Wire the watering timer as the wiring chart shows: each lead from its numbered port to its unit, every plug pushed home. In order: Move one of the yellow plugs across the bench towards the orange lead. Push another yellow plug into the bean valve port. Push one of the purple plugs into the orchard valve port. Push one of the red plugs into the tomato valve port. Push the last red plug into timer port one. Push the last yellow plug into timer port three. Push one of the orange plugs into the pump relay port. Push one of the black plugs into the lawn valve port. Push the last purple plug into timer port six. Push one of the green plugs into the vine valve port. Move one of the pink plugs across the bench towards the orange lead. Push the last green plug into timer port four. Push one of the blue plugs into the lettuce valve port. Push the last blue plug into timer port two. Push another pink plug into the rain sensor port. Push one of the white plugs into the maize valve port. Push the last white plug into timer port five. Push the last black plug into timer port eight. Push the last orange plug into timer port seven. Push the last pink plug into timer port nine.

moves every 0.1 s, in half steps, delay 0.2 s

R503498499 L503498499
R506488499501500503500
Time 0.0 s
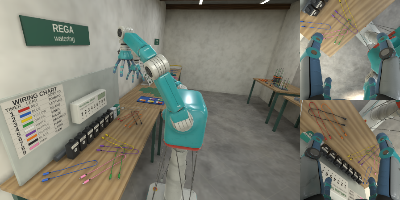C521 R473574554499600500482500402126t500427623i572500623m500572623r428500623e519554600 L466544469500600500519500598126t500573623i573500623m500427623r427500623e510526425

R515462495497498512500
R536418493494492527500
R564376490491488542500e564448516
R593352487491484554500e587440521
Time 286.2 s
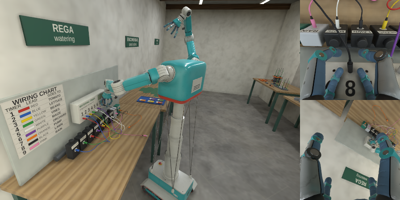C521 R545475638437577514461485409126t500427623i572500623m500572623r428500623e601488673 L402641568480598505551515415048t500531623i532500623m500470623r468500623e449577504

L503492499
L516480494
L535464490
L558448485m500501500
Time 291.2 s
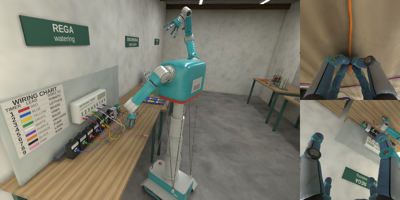C521 R545475638437577514461485409126t500427623i572500623m500572623r428500623e601488673 L460690559488597480596517522008t500509621i508500621m500487623r485500623e472611504

L498454496
L497424498t500482488i475500481m500530478r529500479
L494402498t500486492i480500487m500525484r524500485
L482384498t500485491i479500485m500526482r525500484
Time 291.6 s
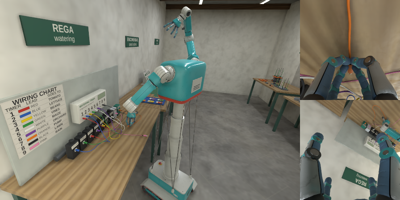C521 R544475638437577514461485409126t500427623i572500623m500572623r428500623e601488673 L460682558488597479596517523007t500508621i507500621m500488623r486500623e469608501

L469378496500502500500t500483489i476500482m500529479r528500481e458450484
L449384493501510498500t500481486i474500478m500532475r531500477e453440484
L436398492501520498500t500480485i472500477m500533474r532500476e457438481
L437422490502540497500t500482487i475500480m500530477r529500479
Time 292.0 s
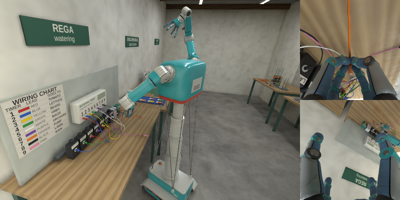C521 R544475638437577514461485409126t500427623i572500623m500572623r428500623e601489673 L453657558487597481597517520007t500508621i507500621m500488623r486500623e461598497

L444442490503558495500t500486491i480500486m500525484r524500485
L452454490502568497500
L458460491503570499500t500485490i479500484m500527482r526500483
L459466493503570499500t500486491i480500486m500525484r524500485
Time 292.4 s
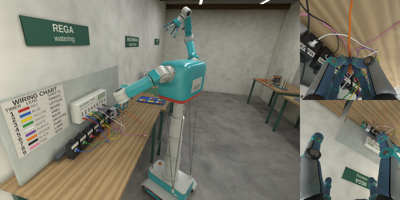C521 R544475638437577514461485409126t500427623i572500623m500572623r428500623e601489673 L441644556484598488597514482007t500508621i507500621m500487623r485500623e455586491

L458468494502570501500
L454470494501570506500
L448476495500568507500
L433488497500558507500m500525483
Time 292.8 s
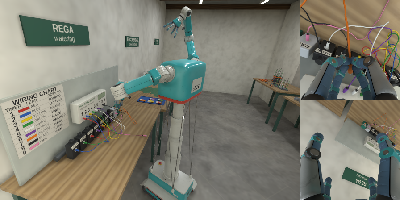C521 R544475638437577514461485409126t500427623i572500623m500572623r428500623e601489672 L431637555479598499575515436007t500508621i507500621m500487623r485500623e452577485

L418500501501542506500
L414512508501522503500
L423522512
L442522512t500485490i479500485m500527482r526500483
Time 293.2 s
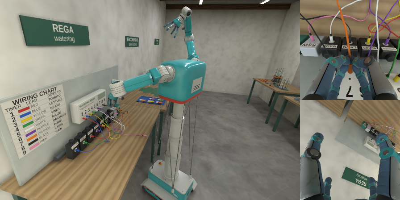C521 R544475638437577514461485409126t500427623i572500623m500572623r428500623e601489672 L412638556477597506551517416007t500508621i507500621m500487623r485500623e451574486

L461516508t500483488i476500481m500529478r528500480
L481506504t500484489i478500483m500528480r527500482
Lt500486491i480500486m500525483r524500484
hold
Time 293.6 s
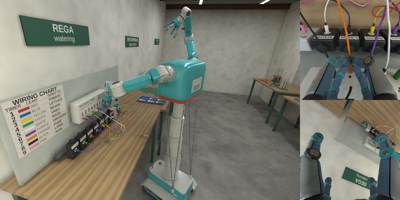C521 R544475638437577514461485409126t500427623i572500623m500572623r428500623e601489672 L405642557477597506551517416007t500508621i507500621m500487623r485500623e450576492

hold
hold
L492494502497504493500
L483490503496508488500
L482490505498506489500
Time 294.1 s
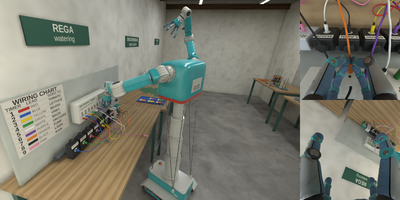C521 R544475638437577514461485409126t500427623i572500623m500572623r428500623e601489672 L405642557477597505551517415007t500508621i507500621m500487623r485500623e450576493

L486494503
L489496502
L489496502
L486494503
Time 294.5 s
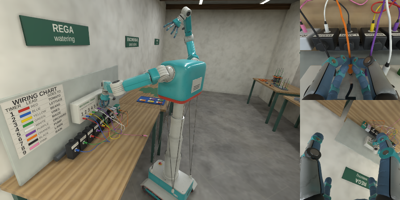C521 R544475638437577514461485409126t500427623i572500623m500572623r428500623e601489672 L401641558484599504549512413007t500508621i507500621m500487623r485500623e449576497

L483494503t500484489i477500483m500528480r527500482
L482494505t500482487i475500479m500531477r530500478
L481494504t500480486i472500477m500533474r532500476
hold
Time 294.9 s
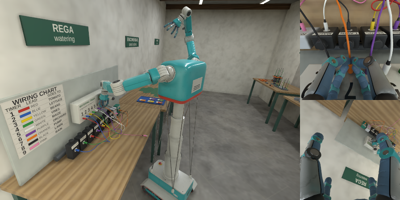C521 R545475638437577514461485409126t500427623i572500623m500572623r428500623e601489672 L400641558484599504549511413007t500508621i507500621m500488623r485500623e449576499

hold
L494496501
L500496500
L503496499
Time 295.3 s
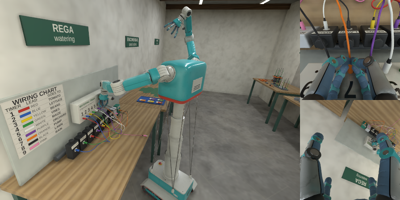C521 R545475638437577514461485409126t500427623i572500623m500572623r428500623e601489672 L399641558484599504549511413006t500507621i507500621m500488623r486500623e449576499

L506496499
hold
Lt500484488i475500479m500531477r530500478
Lt500482486i473500476m500533473r532500475
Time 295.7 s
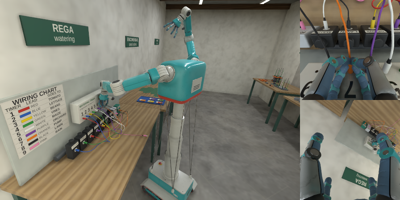C521 R544475638437577514461485409126t500427623i572500623m500572623r428500623e601489673 L399641558483598505549512414006t500507621i507500621m500488623r485500623e449576498

hold
Lt500482487i473500477m500532474r532500476
Lt500491493i483500486m500523484r522500485
Lt500510500i506500498m500500496r501500496
Lt500521503i522500502m500483500r485500500
Lt500521503i526500502m500480500r483500500
Lt500518503i522500503m500481502r481500502
Lt500508501i510500501m500491501r484500501
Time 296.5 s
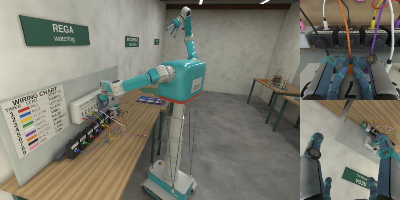C521 R545475638437577514461485409126t500427623i572500623m500572623r428500623e601489672 L400641559484599505549512414033t500523623i522500622m500477622r478500622e449576498

Lm500498500r487500500
Lr489500500
L493492496
L496488495
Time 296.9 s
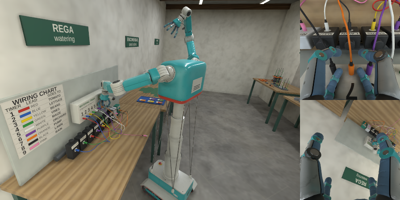C521 R545475638437577514461485409126t500427623i572500623m500572623r428500623e601489672 L401642559483599505549512414050t500531624i532500623m500469623r468500623e449576498

L509476494
L527462489e498476470
L554452480r502500500e500468452
L574446474500504500500r506500500
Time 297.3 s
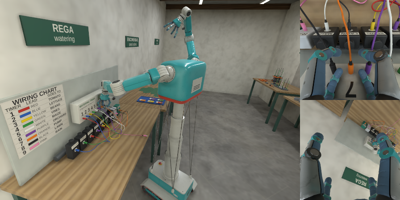C521 R544475638438577514461485409126t500427623i572500623m500572623r428500623e601488673 L403638558483598505549512414049t500531624i532500623m500469623r461500623e449574494

L586466468497522498500r507500500
L588494464492542495500
L580520469490558493500r503500500
L568532473490566493500
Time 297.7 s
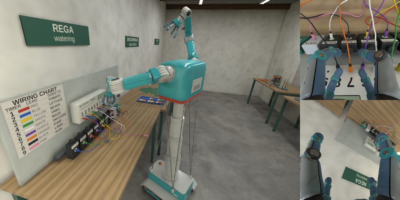C521 R545475638437577514461485409126t500427623i572500623m500572623r428500623e601489672 L420631551485599504534509407049t500531624i532500623m500469623r467500623e451568482

L561536476490568493500
L559538476493570493500
L556538477496572492500
L556540477494572491500
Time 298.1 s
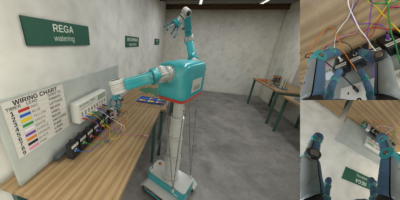C521 R544475638437577514461485409126t500427623i572500623m500572623r428500623e601489672 L433638547491600503492502400049t500531624i532500623m500469623r469500623e453568476

L552540479496572492500
L551540481497572493500
L551538481500572493500
L552538479500572493500
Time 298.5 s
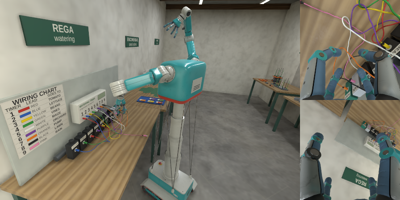C521 R544475638437577514461485409126t500427623i572500623m500572623r428500623e601489672 L446649542500600502436501423049t500531624i532500623m500469623r469500623e455570474

L550538478500572493500
L551538481501572491500
L551536481504572491500
L552536479507572490500
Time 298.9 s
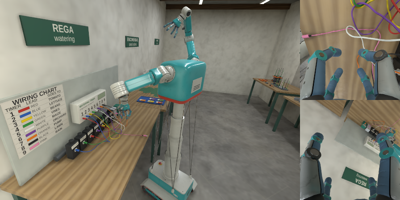C521 R545475638437577514461485409126t500427623i572500623m500572623r428500623e601489672 L457658537507600500406507467049t500531624i532500623m500469623r469500623e456573473

L553534477507572490500
L556534477508572491500
L559532476508570491500
L561530476509568489500
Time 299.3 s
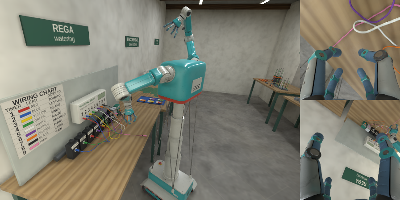C521 R545475638437577514461485409126t500427623i572500623m500572623r428500623e601489672 L469666533515599499403515520049t500531624i532500623m500469623r469500623e458576472

L566528476511566490500
L566526476513560492500
L561522476510550492500
L555520479507538493500
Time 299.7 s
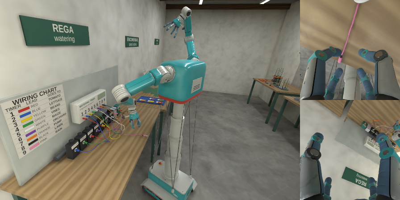C521 R544475638437577514461485409126t500427623i572500623m500572623r428500623e601489672 L483673528521598498425518564049t500531624i532500623m500469623r469500623e459579472

L544522484505522496500
L531522489503510499500
L516512494
L505502496
